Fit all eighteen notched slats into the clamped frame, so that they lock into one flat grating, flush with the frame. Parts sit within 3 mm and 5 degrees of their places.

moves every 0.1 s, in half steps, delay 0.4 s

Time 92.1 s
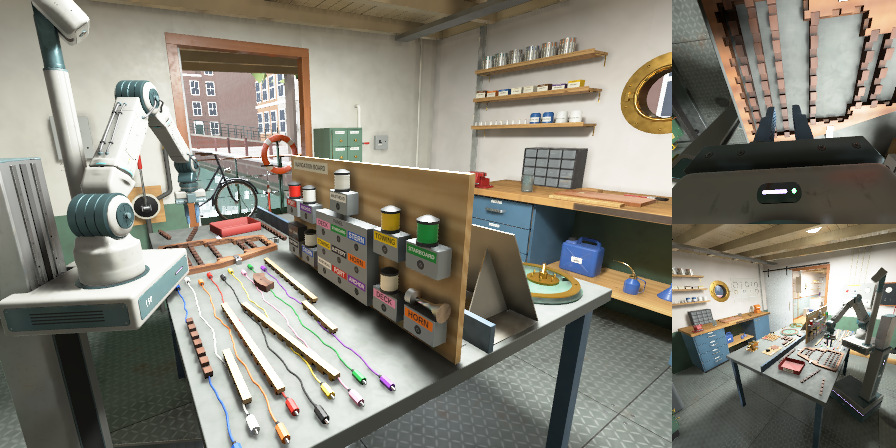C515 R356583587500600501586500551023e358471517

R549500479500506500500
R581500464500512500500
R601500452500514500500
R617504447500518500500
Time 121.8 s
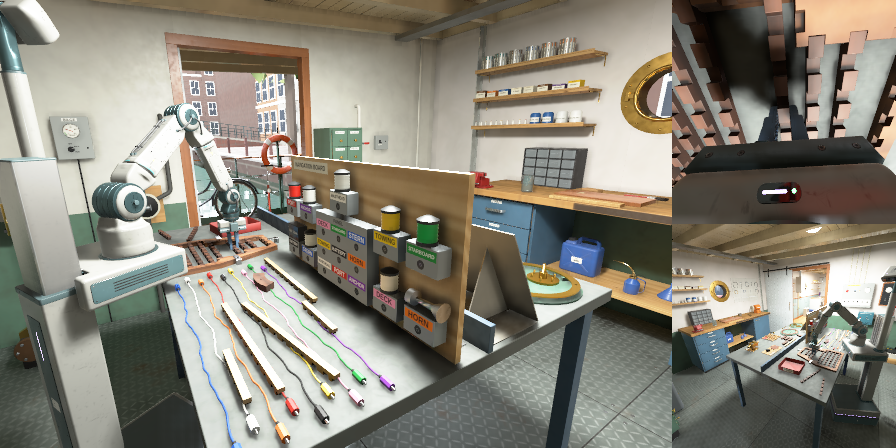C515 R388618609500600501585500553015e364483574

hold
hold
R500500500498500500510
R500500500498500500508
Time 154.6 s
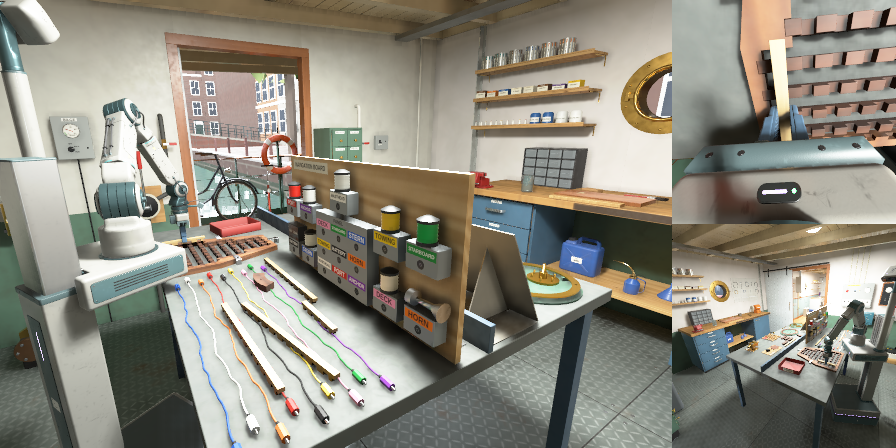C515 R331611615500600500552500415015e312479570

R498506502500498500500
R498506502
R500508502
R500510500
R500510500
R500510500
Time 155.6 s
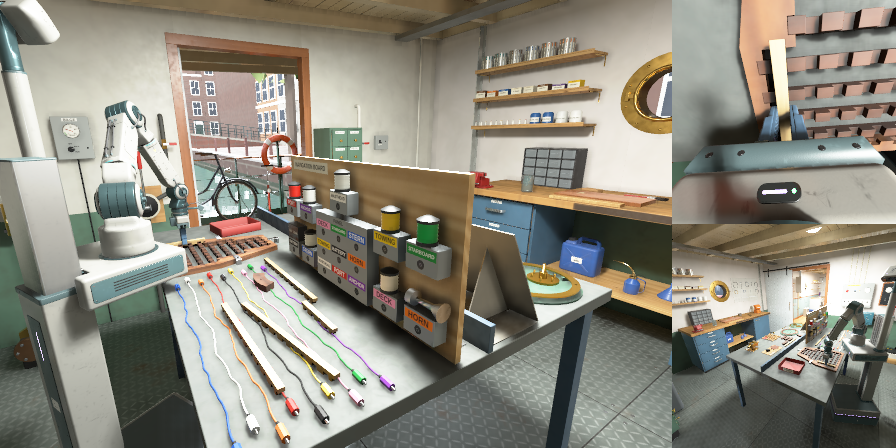C515 R330614615500600500553500415015e312481572

R500514500
R500498500
hold
hold
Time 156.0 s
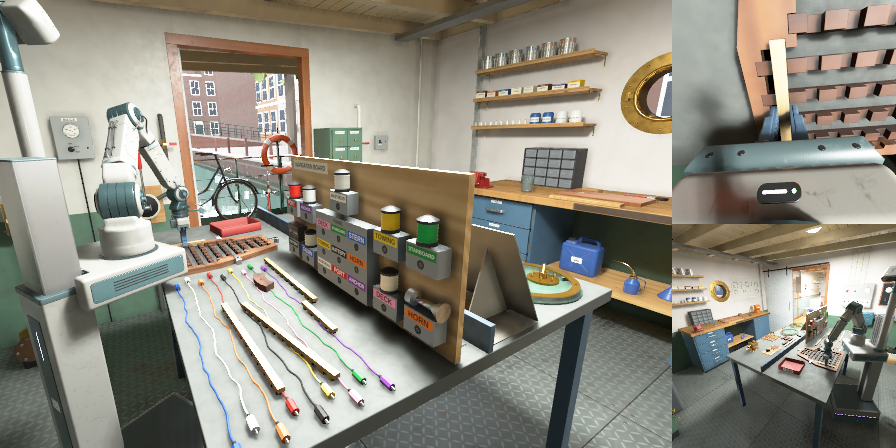C515 R330616615500600500553500415015e313482573

R500500500
hold
hold
R500502502
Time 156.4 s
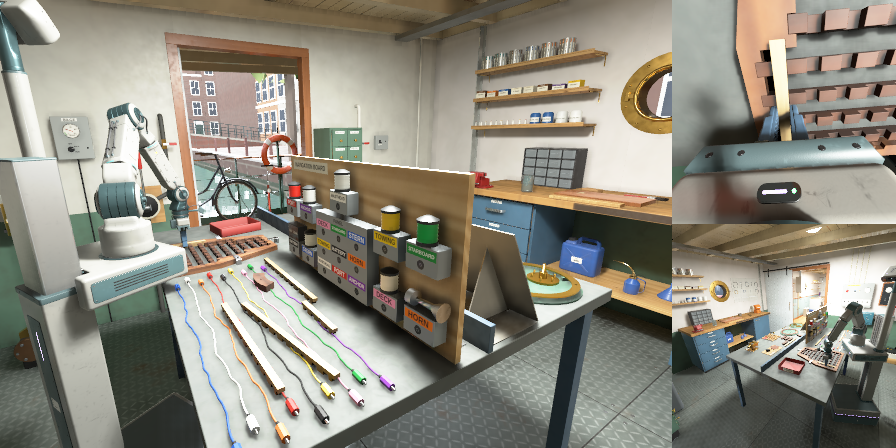C515 R331616615500600500553500415015e313482573

R500504504
R502506504
R504508500
R502506498
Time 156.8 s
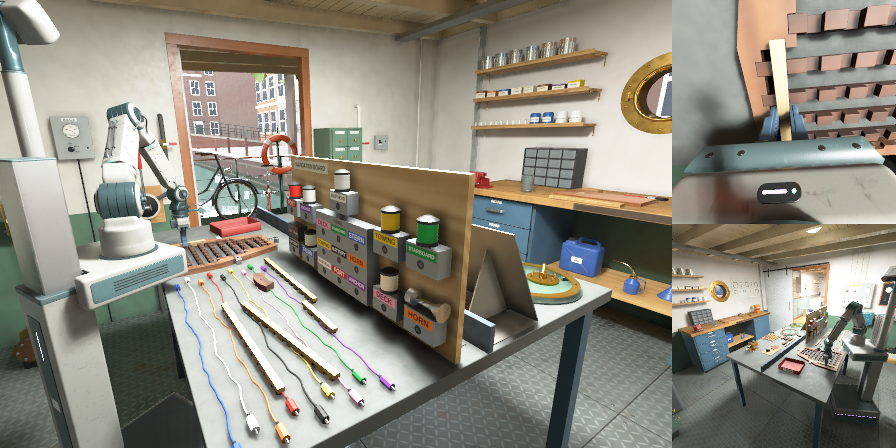C515 R331616615500600500553500415015e313482573

R498504494
R494502496
R492504500
R494508502
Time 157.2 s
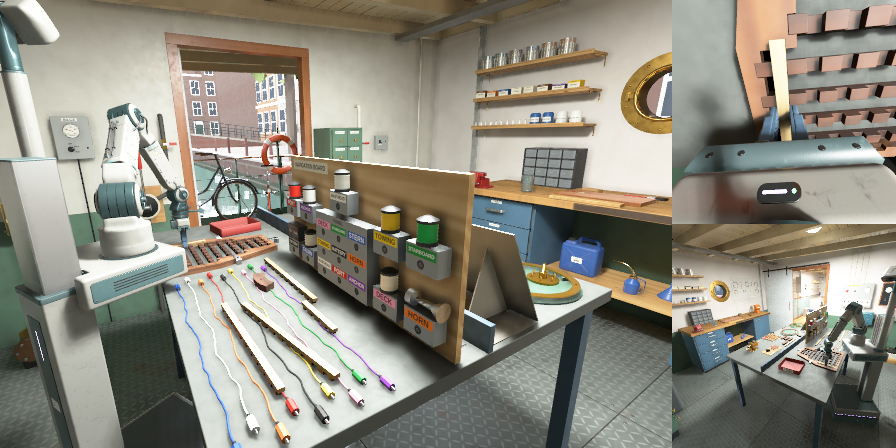C515 R331617615501600500553500415015e313483574

R498508502
R500506500
hold
hold
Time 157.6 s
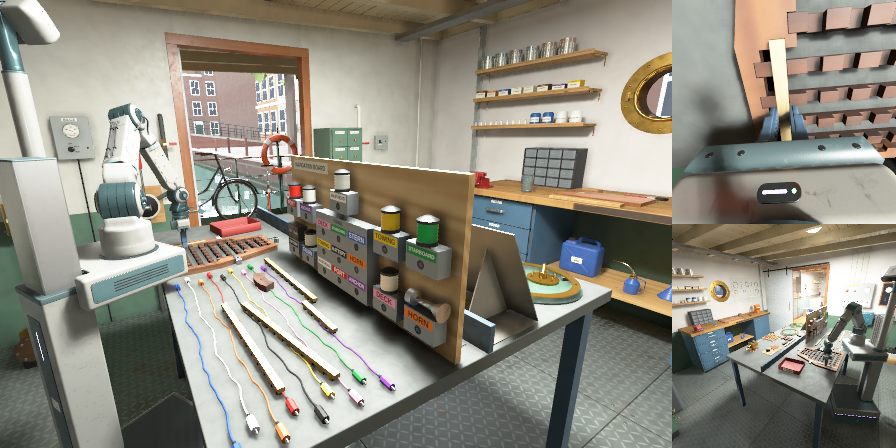C515 R331618615500600500553500415015e313483574

R500500500500500500500
hold
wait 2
R500500500500500500510
R500500500500500500503
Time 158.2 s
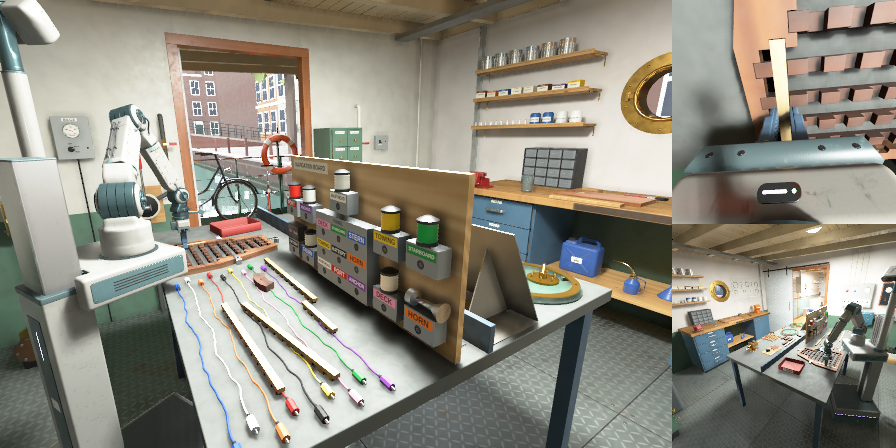C515 R331618615500600500553500415015e313484575

R498498504
R496482504
R500460500
R512430492502504500500
R528410483502510500527
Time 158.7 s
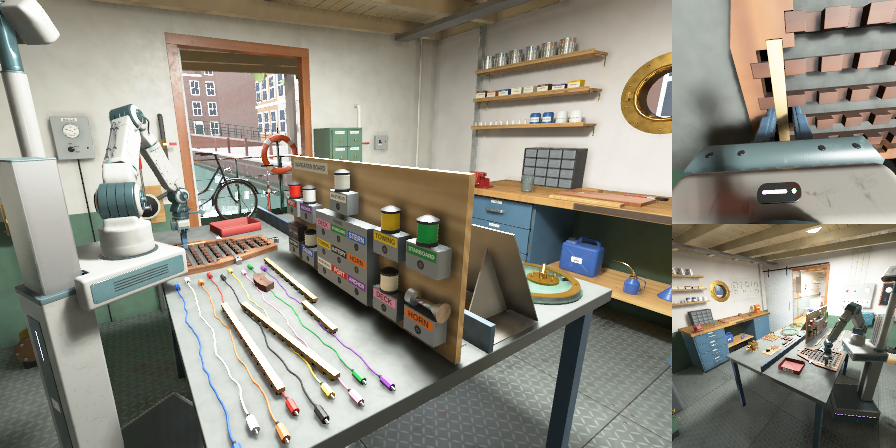C515 R331618615500600500553500415018e313484575

R557416465500520500500
R583436448500530500500
R602464438498538500500
R610482433498542500500
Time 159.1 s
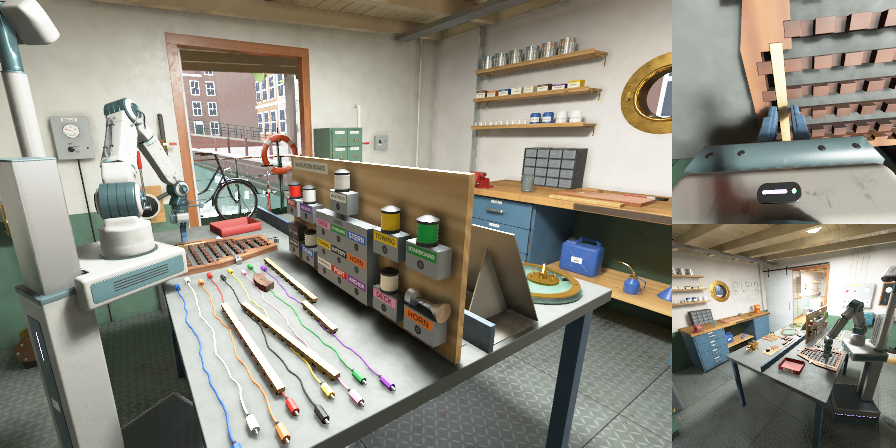C515 R332608614500600500551500414020e313479570

R612494431498544500500
R612498433500544498500e548492497
R610500433500546498500e548498503
R610500433500546500500e552500505
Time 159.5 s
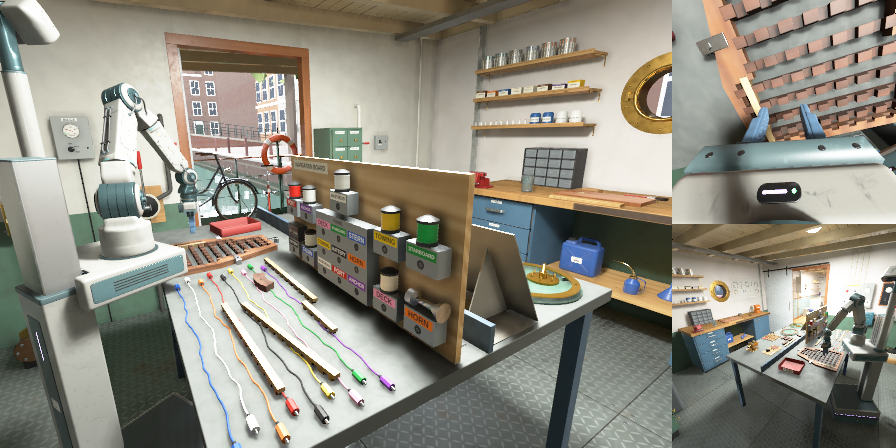C515 R350597604499600500531500405045e320468559

R612500431500548500500e560502507
R612502431498548500500e562506508
R610502433498548498500e562510510
R610500433500548498500e564516512
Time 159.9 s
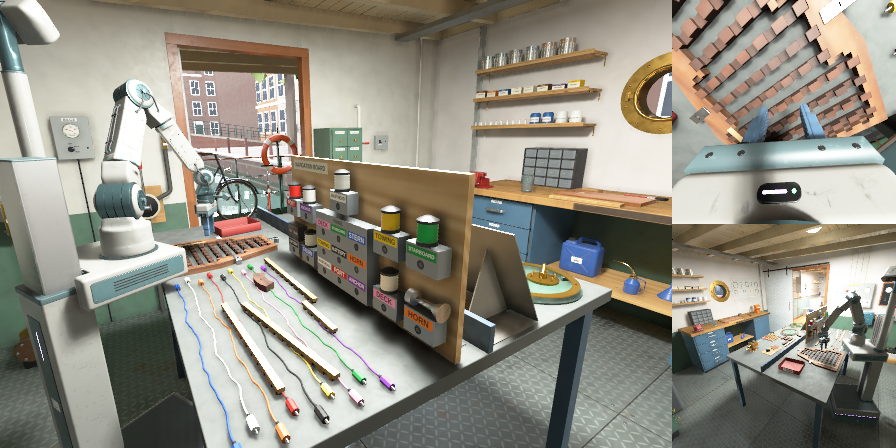C515 R373596590500600500499500400045e331466559

R612500433500546500500
R612500433500546500500
R612502433500546500500
R610500433500544498500
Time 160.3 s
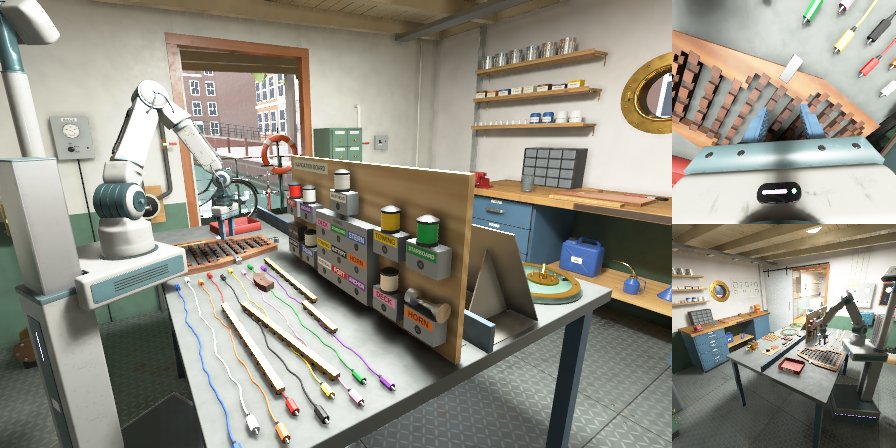C515 R396596576500600500465500406045e344467560

R610500433500540498500
R608500435500538500500
R598500440500534500500e570540506
R581500450498528500500
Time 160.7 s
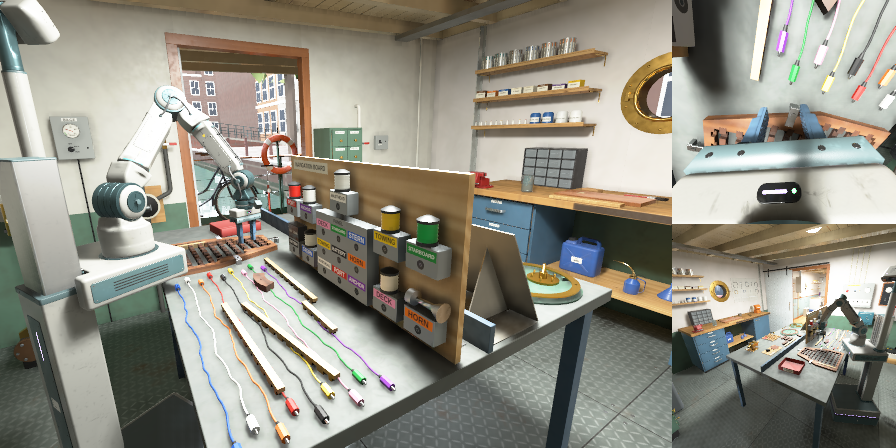C515 R416596564499600501440500420045e359471563

R553506467498516500500
R530512483500508498500
R512514494
R502510498
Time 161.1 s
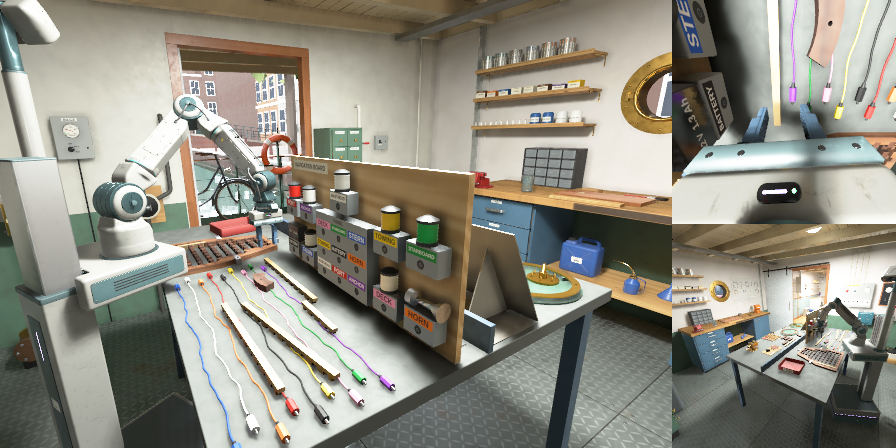C515 R441596549499600500419500442045e375479564

R498506500500500500500
R500504500
hold
R500502502
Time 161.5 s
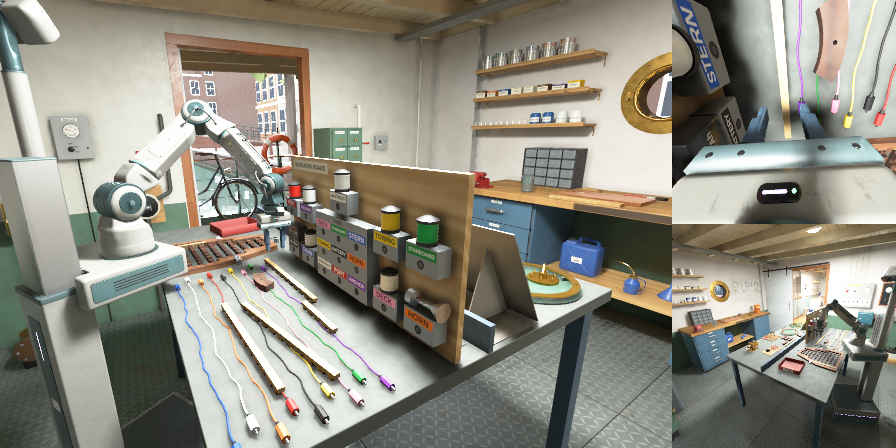C515 R447599546500600500416500446045e382483564

hold
hold
hold
R510506480500500500487
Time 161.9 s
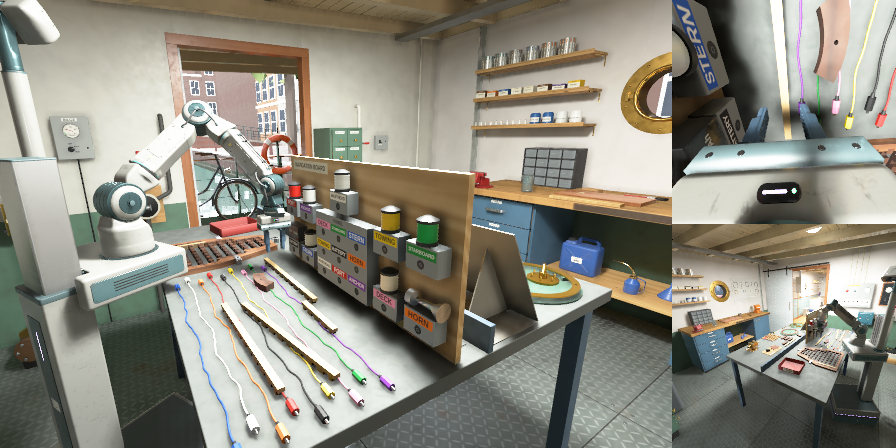C515 R447599546500600500416500446045e382484564

R525514457
R542526431
R550538419
R546550423
R536558439
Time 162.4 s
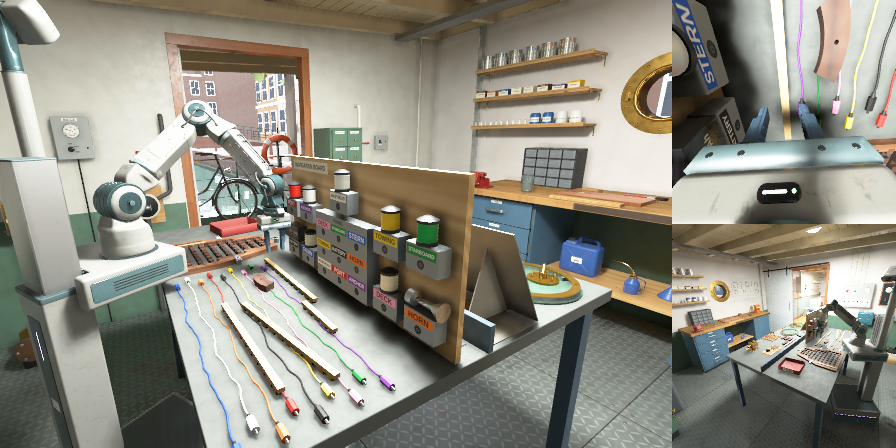C515 R447600545500600500416500446032e383484564

R519556466
R508544488
R500530500
R500518500
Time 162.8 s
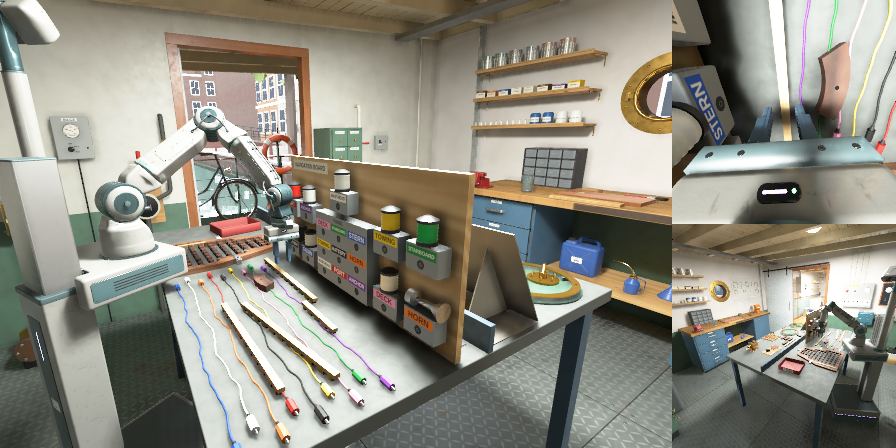C515 R456607530500600500416500446032e397490557

R500510500
hold
hold
R498500500500500500468
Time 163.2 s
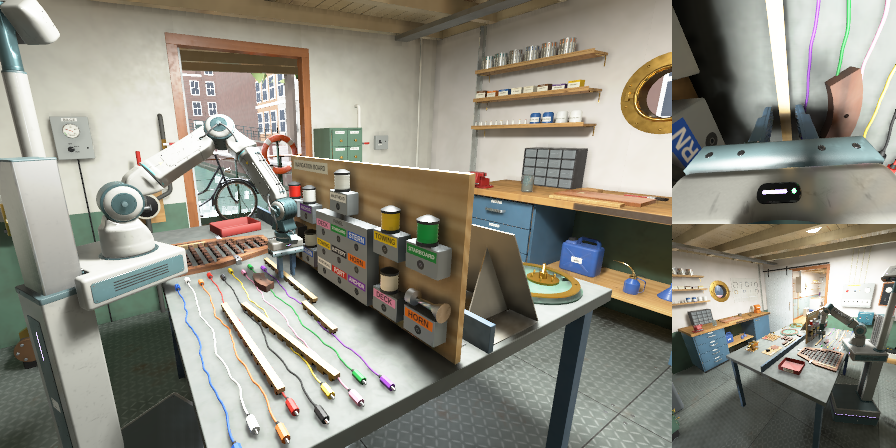C515 R459617526500600500416500446032e404496555

Re498504506
R500500500
hold
hold
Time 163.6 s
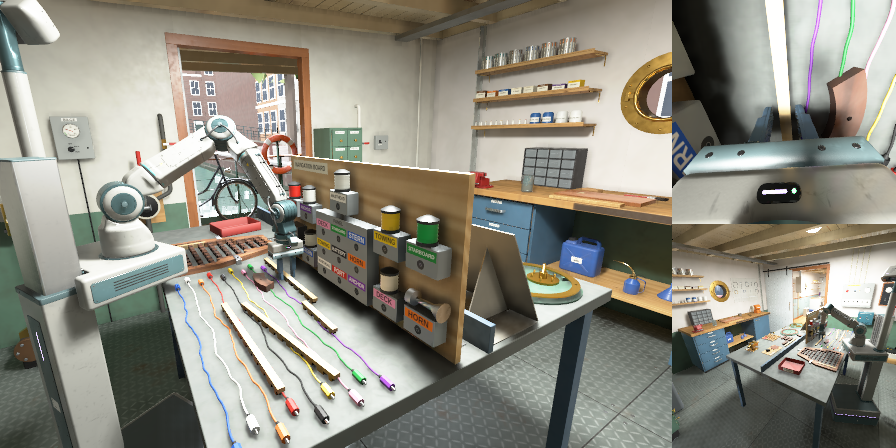C515 R459618526500600500416500446032e404497555

hold
R500476500
R496452502
R478428507500494500500
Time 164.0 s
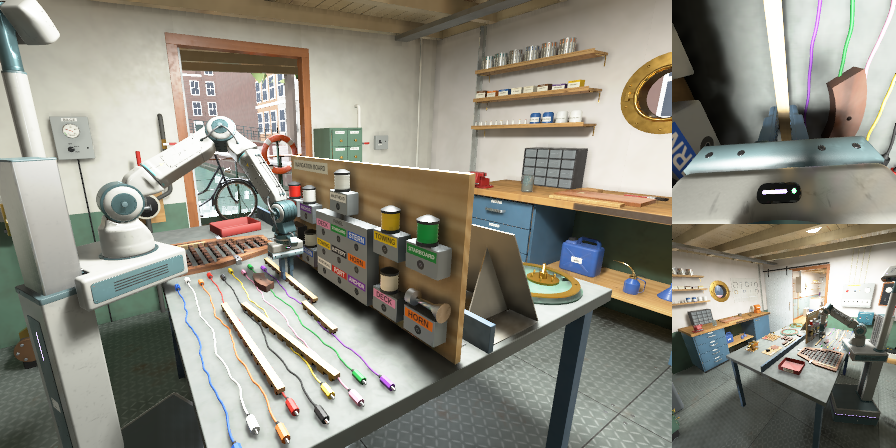C515 R459618526500600500416500446015e404498555

R454420517500484500500
R423438532500474500500
R397466543500466500500
R385490553500460502500e418442508
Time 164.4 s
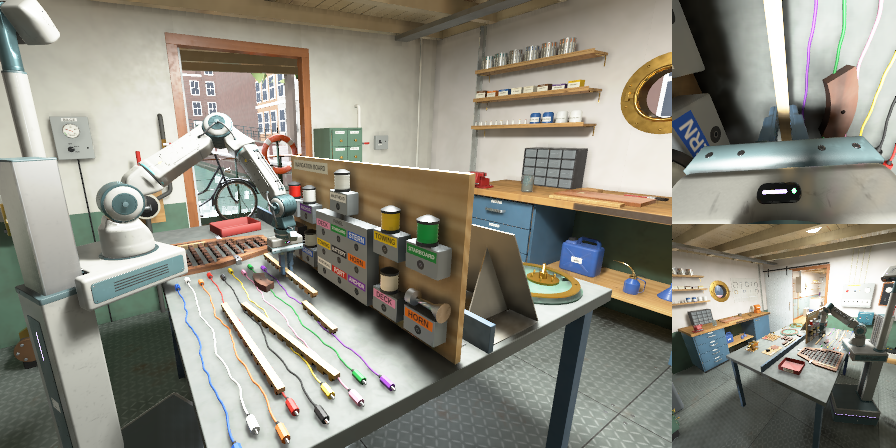C515 R458612526500600500416500446015e402495555

R385496559500458502500
R386500563500456502500
R390500567500454500500
R394500573500454500500
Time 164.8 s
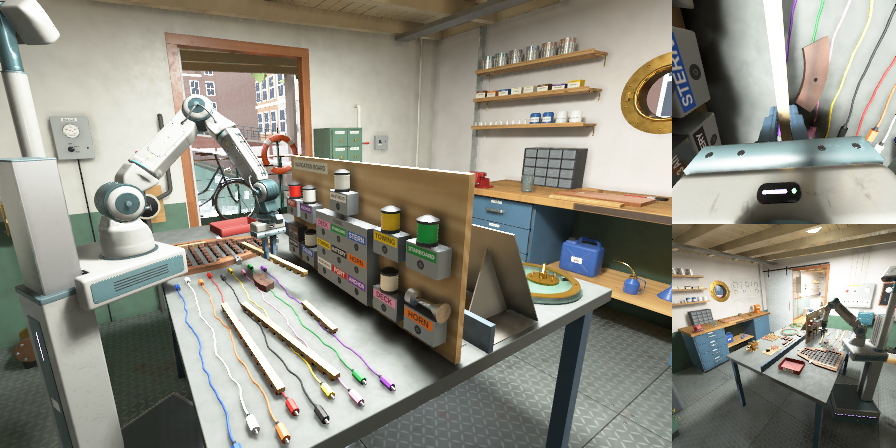C515 R441601533501600500428501430015e387480555

R398498580500454500500
R404498584500452502500
R408500588500452502500
R414500592500452502500
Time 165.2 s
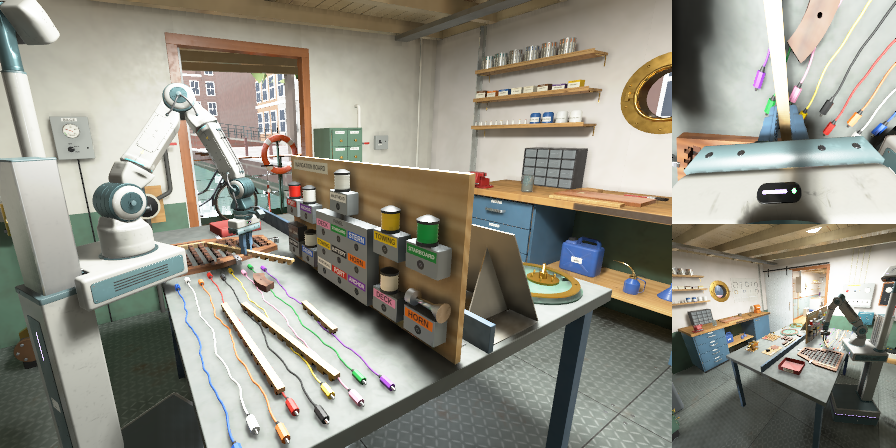C515 R418601546501600500454500411015e371471555

R418500596500452500500e433500522
R421500602500454500500e435506526
R425500606502454500500e439512527
R431500608502456502500
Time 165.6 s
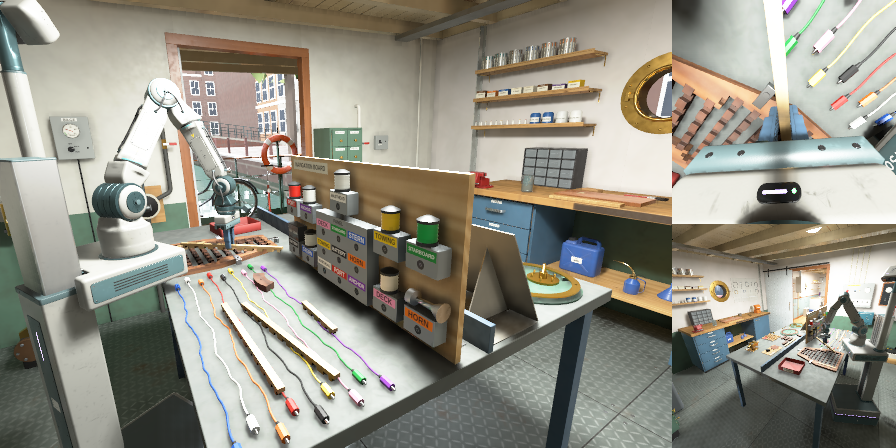C515 R398601564500600500486500401015e357466556

R439500609500458502500
R443500613500460500500
R449506611502464500500
R462522589502470500500
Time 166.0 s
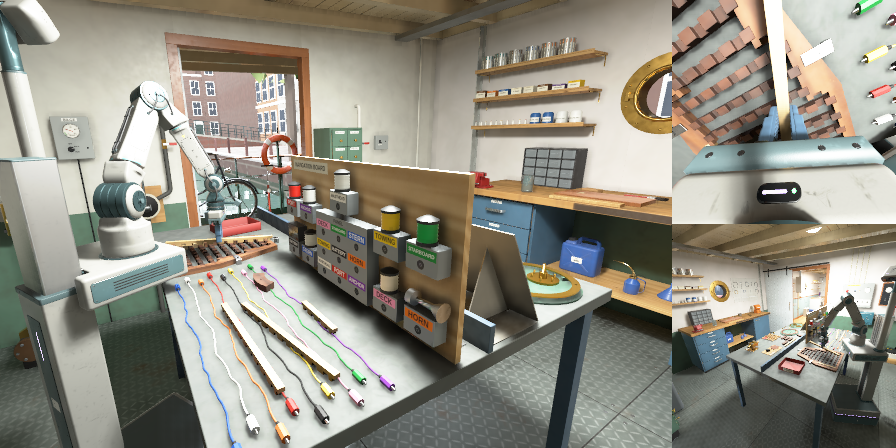C515 R381601585500600500520500402015e343467561

R476538561500478500500
R489542530500488500500
R498534510
R502522500
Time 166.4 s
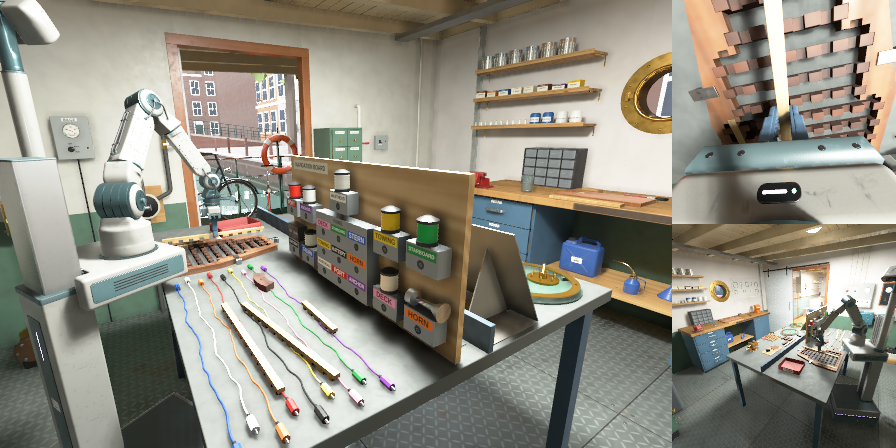C515 R371602605500600500543500410015e334472568

R502512498
R500506500
hold
hold
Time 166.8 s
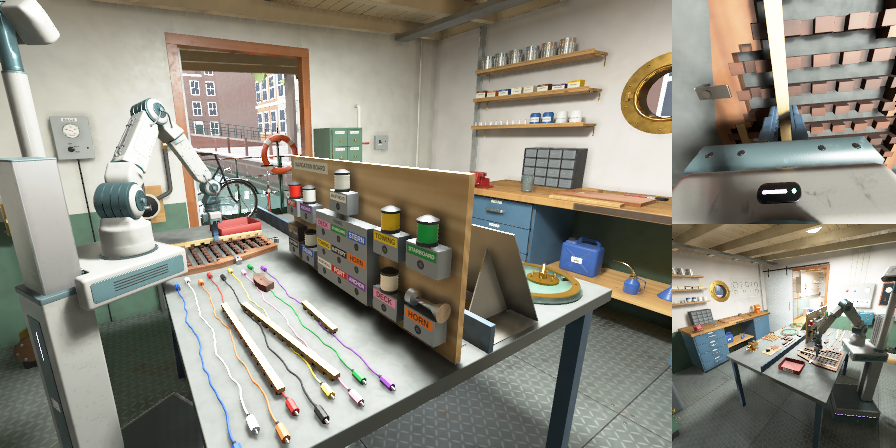C515 R367609613500600500553499415015e334479575

R500500500
hold
hold
R500500500
R500502502
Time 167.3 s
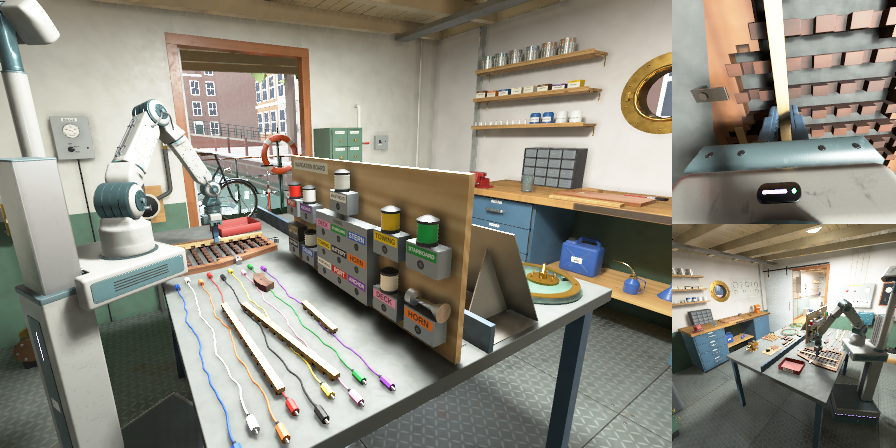C515 R367611613500600500552500415015e335480576

R500504504
R500506504
R500506502
R500508500
R502510500
R502512500
R500512500
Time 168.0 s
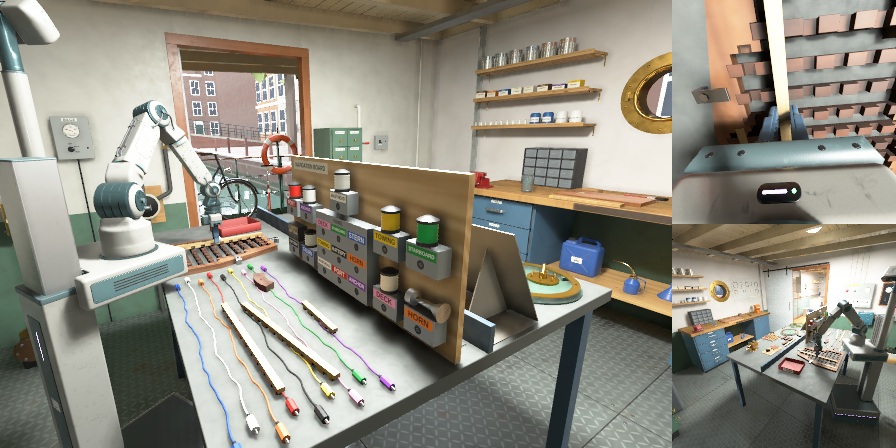C515 R367612614500600500552500415015e335481577

R498510498
R500510498
R500510500
R500500500
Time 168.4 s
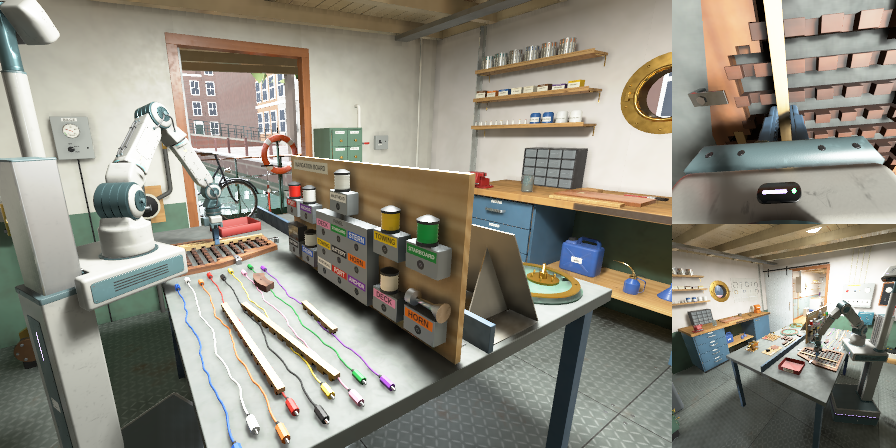C515 R367614614500600500552500415015e335482578

hold
hold
hold
hold
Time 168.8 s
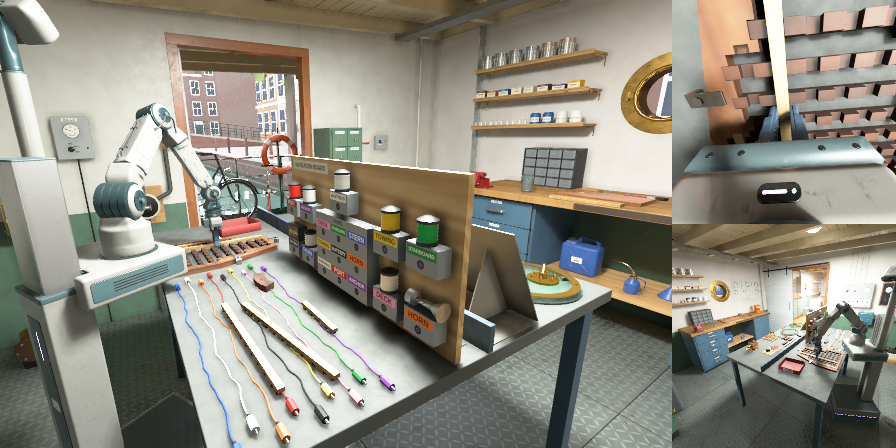C515 R367616614500600500552500415015e336483579

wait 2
R502502502
R502504504500498500500
R504504502
R504506498
R502506496
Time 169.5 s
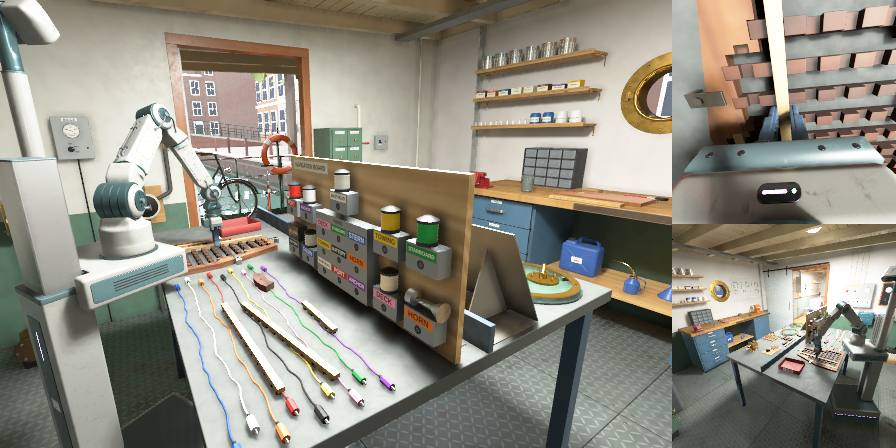C515 R367616614500600500552500415015e336483578

R498506492
R496506494
R494506500
R496506502
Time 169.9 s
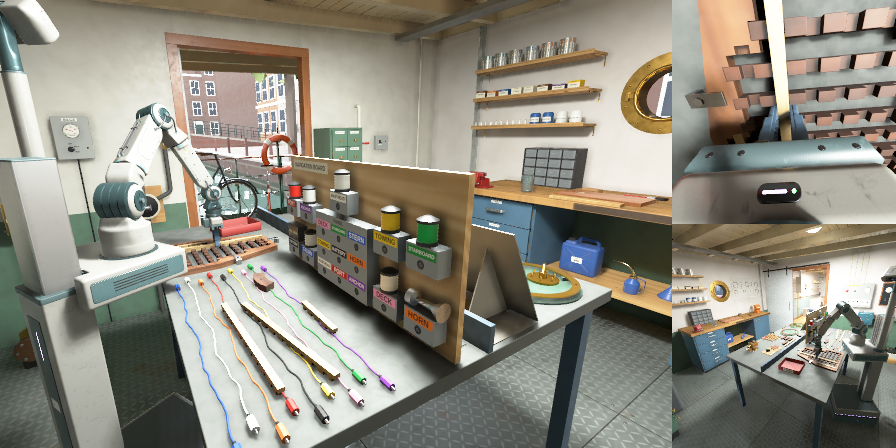C515 R367616614500600500553500415015e336483579

R500506502
R502506500
hold
hold
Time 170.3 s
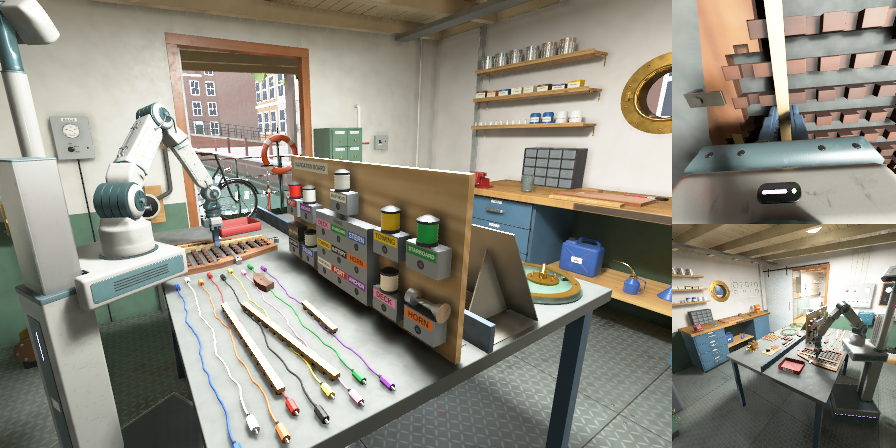C515 R367616614501600500553500415015e336483578

R502504500500500500510
R500502500500500500505
R500500500
R500496500
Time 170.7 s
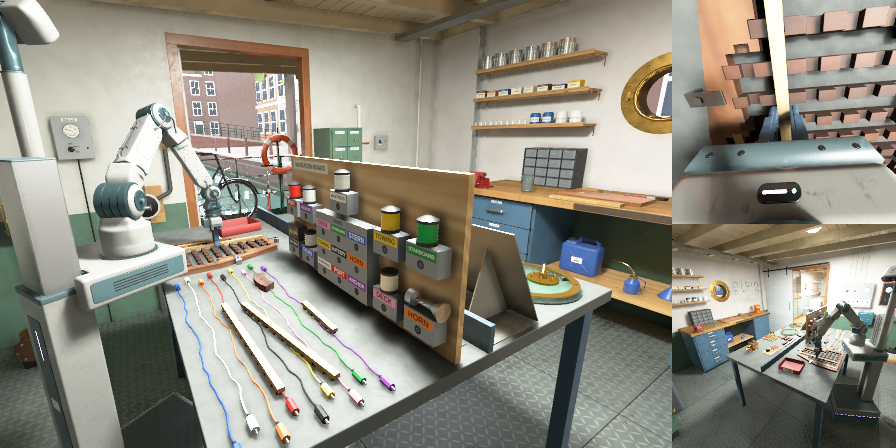C515 R367616614500600500553500415015e336483578

R500484500
R500474500
R500478498
hold
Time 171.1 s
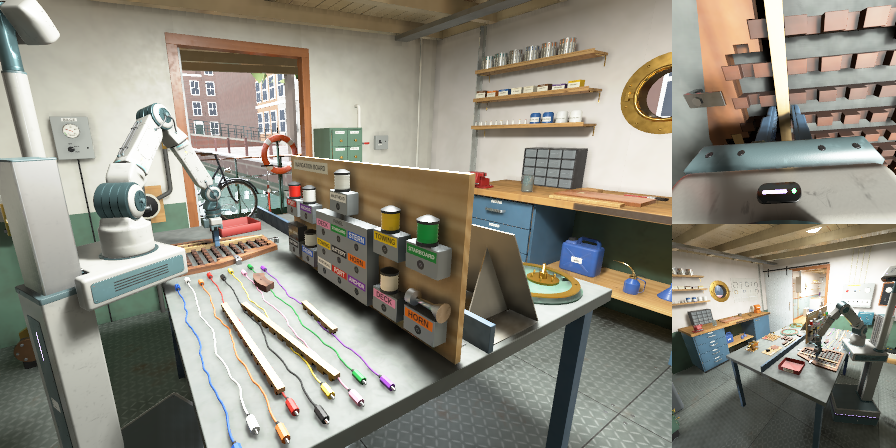C515 R367616614500600500553500415020e336483578

hold
hold
R500500500500500500480
hold
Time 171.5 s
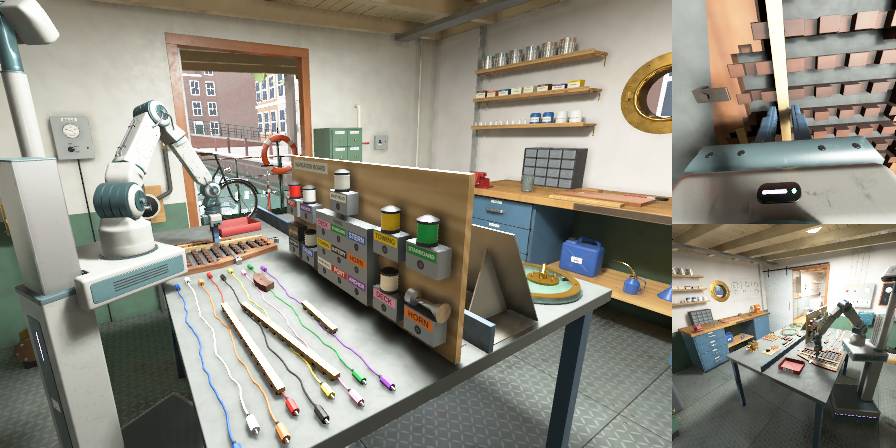C515 R367612614500600500553500415020e335481576

hold
hold
hold
R500504500
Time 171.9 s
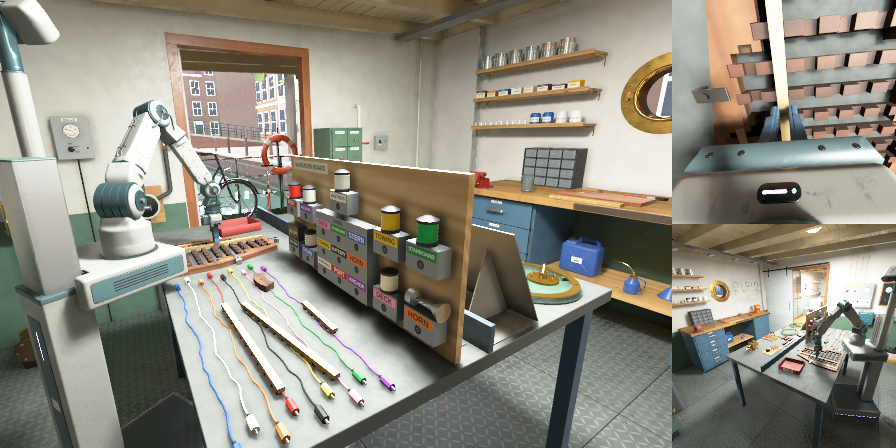C515 R367612614500600500553500415000e335481576

R500508500
R500510500
R500500500
hold
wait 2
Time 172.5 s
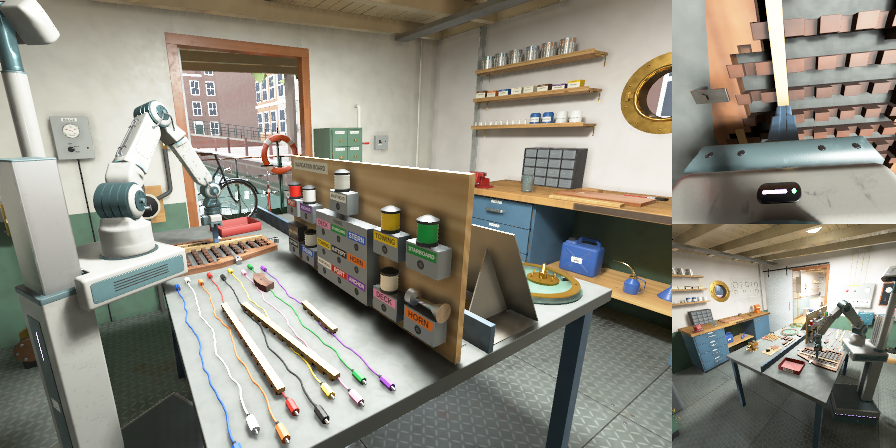C515 R367613614500600500553500415000e335481577

hold
hold
hold
R500502500
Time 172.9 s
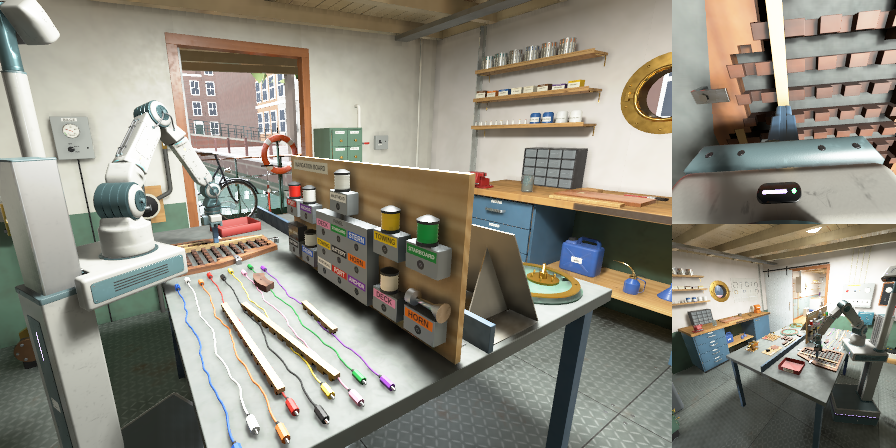C515 R367613614500600500553500415000e335481577

R498504498
R498506498
R496506496
R494506496
hold
R498502500
R498502498
R498504498
R500506500
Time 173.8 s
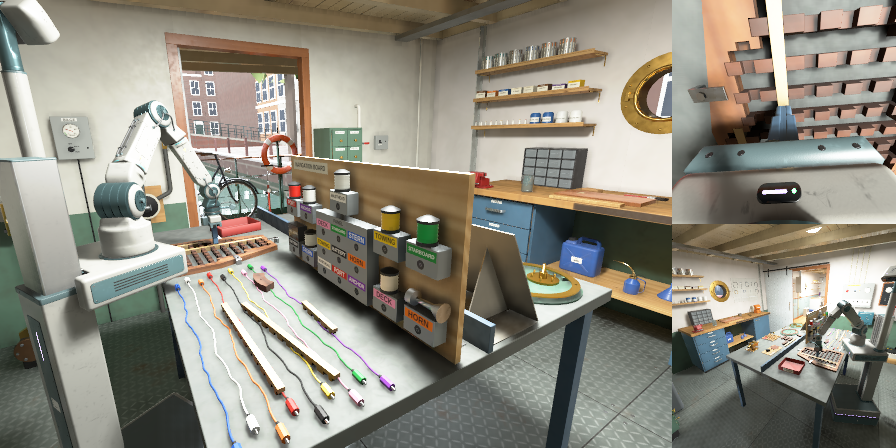C515 R367613613500600500553500415000e335481577

hold
R500504500
R500504500
hold
